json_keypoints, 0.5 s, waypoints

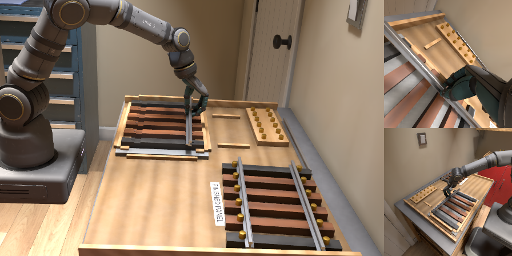R 482 166 85, -27 0 -96, 96 -2 -27, 2, tips 13 33 105, 18 47 105, 3 48 106. Base. Camera 406 -1036 578, 6 91 -41, 100 -4 6
{"arm": {"points": [514.4, 165.1, 200.7, 471.7, 165.8, 88.0, 493.2, 165.3, 82.1], "thumb": [12.6, 32.9, 104.8], "index": [18.3, 47.2, 105.4], "middle": [3.0, 48.3, 105.7]}, "base": [0.0, 0.0, 0.000]}

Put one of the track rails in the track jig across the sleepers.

{"arm": {"points": [507.2, 165.6, 197.6, 463.5, 166.0, 85.4, 482.6, 165.5, 79.7], "thumb": [14.4, 47.5, 99.3], "index": [17.3, 37.5, 101.5], "middle": [4.0, 42.3, 102.7]}, "base": [-0.1, 0.1, 0.000]}
